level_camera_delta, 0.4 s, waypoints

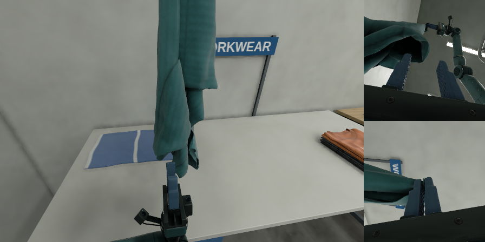R -11 -307 344, -17 18 97, -29 -95 13, 4. L -23 281 248, -2 -98 20, 14 -20 -97, 42. Base. Head -8 30. Camera 1453, 0 50 87, 100 0 0

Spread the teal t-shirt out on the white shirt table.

R500500500500500500499 L504473508501499498500
